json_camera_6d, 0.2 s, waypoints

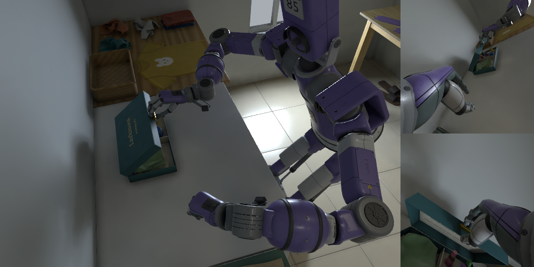R -175 -74 1182, -66 64 39, -70 -35 -63, 18, tips 15 30 125, 24 63 126, 6 64 125, -10 40 66. L 6 230 864, -15 55 82, 76 60 -26, 13, tips 15 -27 124, 15 -67 126, 6 -44 74, -10 -40 66. Base. Camera 971, -5 -69 -72
{"right": {"position": [-0.175, -0.074, 1.182], "rotation": [0.267, 0.686, -0.677, -0.698, -0.346, -0.626], "gripper": 0.018, "thumb": [0.015, 0.030, 0.125], "index": [0.024, 0.063, 0.126], "middle": [0.006, 0.064, 0.125], "ring": [-0.010, 0.040, 0.066]}, "left": {"position": [0.006, 0.230, 0.864], "rotation": [0.635, -0.579, 0.512, 0.757, 0.598, -0.262], "gripper": 0.013, "thumb": [0.015, -0.027, 0.124], "index": [0.015, -0.067, 0.126], "middle": [0.006, -0.044, 0.074], "ring": [-0.010, -0.040, 0.066]}, "base": [0.000, 0.000, 0.000]}

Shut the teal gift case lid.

{"right": {"position": [-0.169, -0.068, 1.191], "rotation": [0.267, 0.688, -0.675, -0.685, -0.357, -0.635], "gripper": 0.018, "thumb": [0.015, 0.030, 0.125], "index": [0.024, 0.064, 0.125], "middle": [0.006, 0.064, 0.125], "ring": [-0.010, 0.041, 0.066]}, "left": {"position": [0.005, 0.230, 0.864], "rotation": [0.635, -0.579, 0.511, 0.757, 0.598, -0.262], "gripper": 0.014, "thumb": [0.015, -0.027, 0.124], "index": [0.015, -0.067, 0.126], "middle": [0.006, -0.044, 0.073], "ring": [-0.010, -0.040, 0.066]}, "base": [0.000, 0.000, 0.000]}
